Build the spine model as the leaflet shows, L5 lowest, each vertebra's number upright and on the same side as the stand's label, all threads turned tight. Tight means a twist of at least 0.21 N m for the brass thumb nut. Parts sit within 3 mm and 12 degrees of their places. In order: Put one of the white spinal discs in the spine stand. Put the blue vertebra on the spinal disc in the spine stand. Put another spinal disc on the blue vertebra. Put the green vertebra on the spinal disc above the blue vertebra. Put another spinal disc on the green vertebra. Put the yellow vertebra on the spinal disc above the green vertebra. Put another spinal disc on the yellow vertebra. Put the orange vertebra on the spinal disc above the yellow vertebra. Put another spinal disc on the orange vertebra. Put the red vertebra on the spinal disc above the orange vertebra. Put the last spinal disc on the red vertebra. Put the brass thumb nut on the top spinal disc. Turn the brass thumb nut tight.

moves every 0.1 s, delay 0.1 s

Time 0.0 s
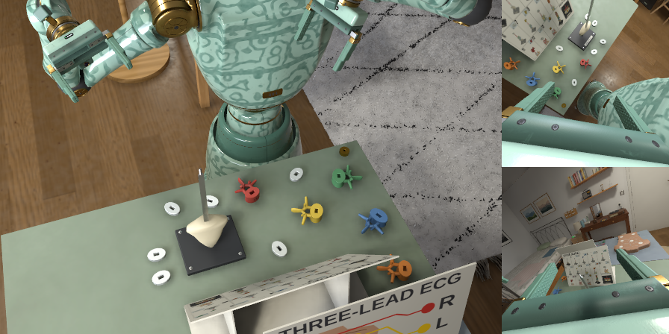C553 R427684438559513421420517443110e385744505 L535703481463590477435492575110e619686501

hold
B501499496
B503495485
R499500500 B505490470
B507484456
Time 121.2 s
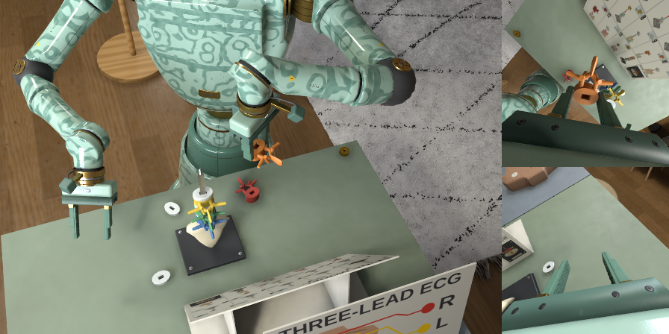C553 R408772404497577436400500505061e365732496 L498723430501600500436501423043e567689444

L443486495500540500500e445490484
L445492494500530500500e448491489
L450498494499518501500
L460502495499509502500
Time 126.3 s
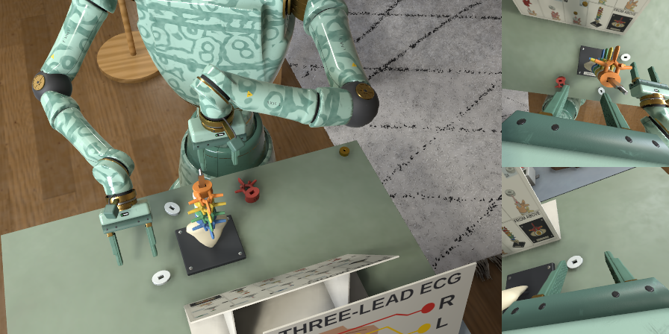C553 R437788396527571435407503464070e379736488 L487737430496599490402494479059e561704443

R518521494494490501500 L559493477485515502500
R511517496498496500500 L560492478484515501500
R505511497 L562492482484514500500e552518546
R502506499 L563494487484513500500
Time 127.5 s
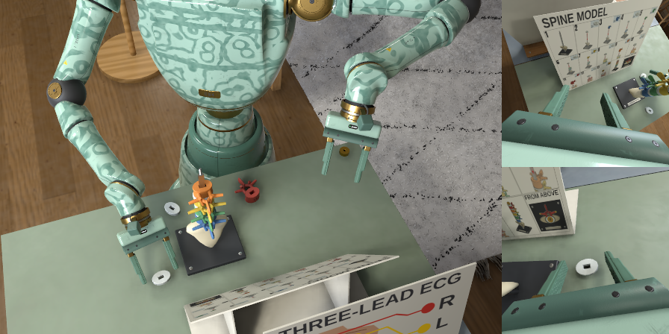C553 R444798393535567435412500453070e385738486 L547734419481580444405498530059e609671500

L538505512495503500500e492458532
L537505514497502500500e492469528
L529505511
L519503507
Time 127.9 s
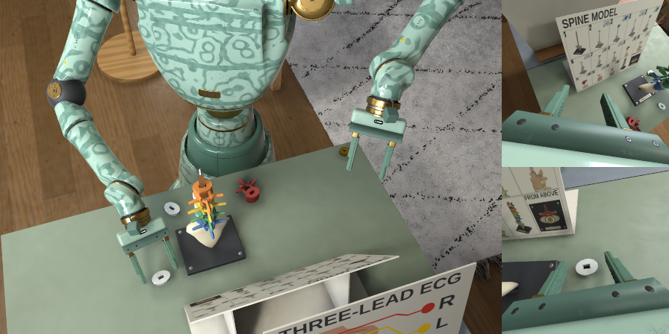C553 R444798393535567435412500453070e386738486 L561736424478577439406500534059e606657511

R500500500 L512503505
L506501503
L502500502
hold
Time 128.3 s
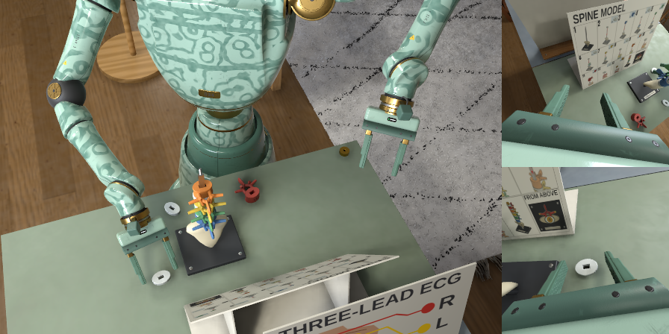C553 R444798393535567435412500453070e386738486 L566737425478577439406500534059e604654512

hold
R501502501 L500500500
R502505501500501500500
R502507501
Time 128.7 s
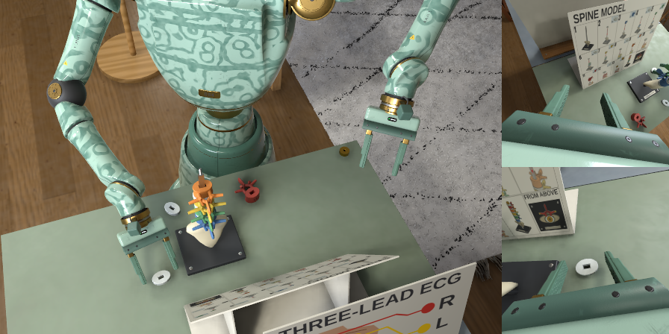C553 R444799393535567435412500453070e386739486 L566737425478577440406500534059e604654512

R501508501500501500500
R500508501
R500506501500500500490
R500504501
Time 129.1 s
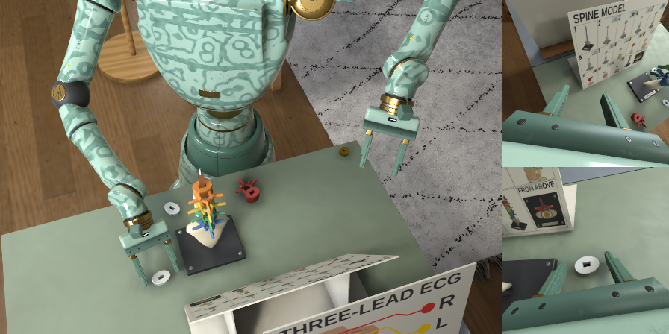C553 R445803394534567435411500454062e388740486 L566737425478577440406500534059e604654512

hold
hold
R500500500500500500460
R500500500500500500460
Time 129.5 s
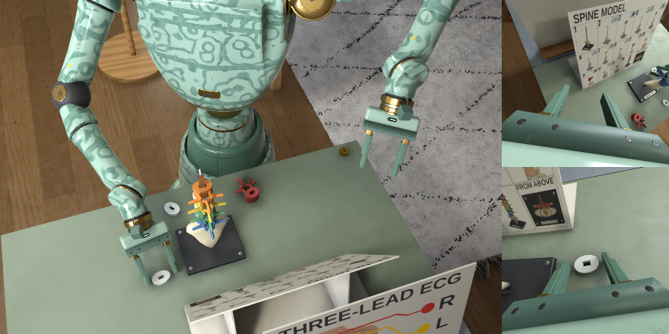C553 R445803394534568435411500454047e388740486 L566737425478577440406500534059e604654512

R500500500500500500490
R500500500500500500490
R500499500500500500490
R500494500
R500488500
R500484501
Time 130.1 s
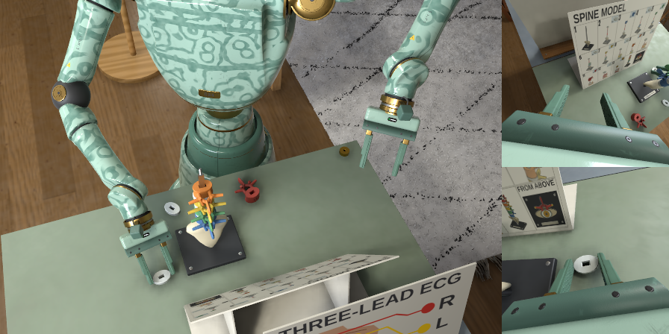C553 R445801394534568435411500454045e387740486 L566737425478577440406500534059e604654512

R500483501
R499489500
R500495500
hold
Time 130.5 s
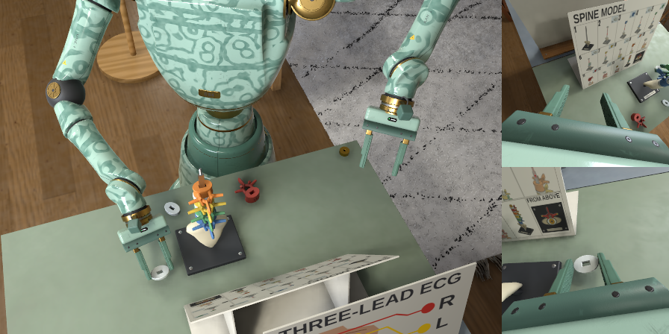C553 R445797394534568435411500454045e385738486 L566737425478577440406500534059e604654512

hold
R500490500
R500478499e494497500
R499465496500501500500e491492498
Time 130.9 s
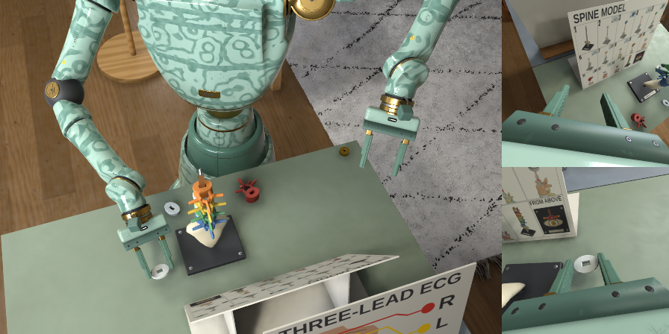C553 R445794394534567434411500454045e385738486 L566737425478577440406500534059e604654512

R499457494
R500447490500502500500
R501443489500503500500
R505440491500504500500
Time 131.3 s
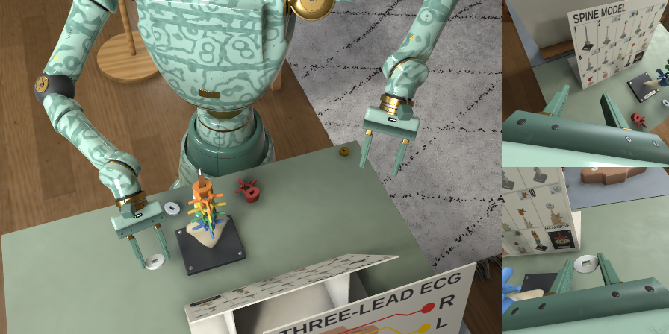C553 R445775390533567434410500456045e381732483 L566737425478577440406500534059e604654512

R510440495500505500500
R515442502500504500500
R519444509500504500500
R523447516500504500500e510483486
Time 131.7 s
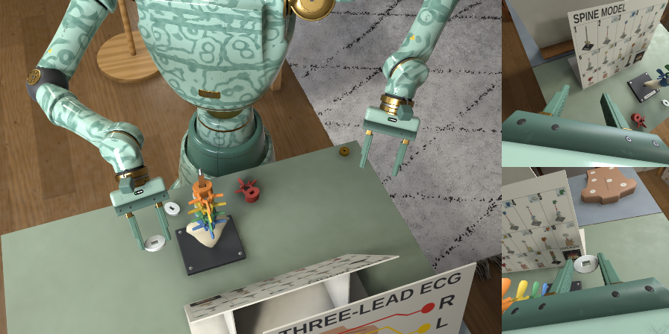C553 R450747390528567431407500462045e381721475 L566737425478577440406500534059e604654512

R526449521500504500500
R529453526500504500500
R532459530500504500500
R531470531
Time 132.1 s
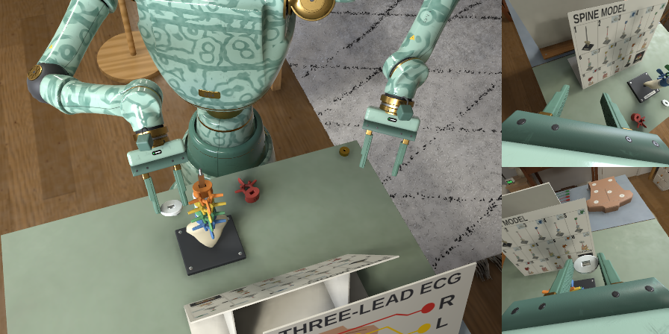C553 R462727400524567429405500468045e387713470 L566737425478577440406500534059e604654512

R529480529501501500500
R523491524501501500500
R518497519
R512501512
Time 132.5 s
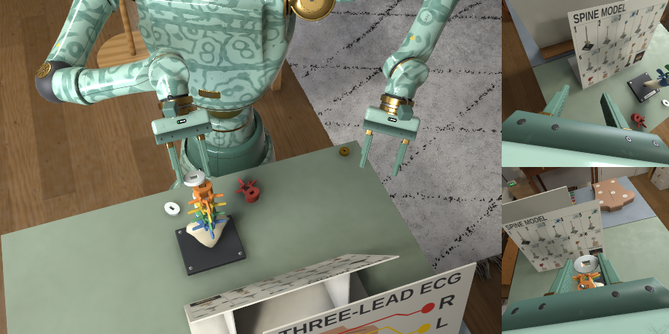C553 R472722410523567429405500469045e393710466 L566737425478577440406500534059e604654512

R507501507
R503501504
hold
R501500501
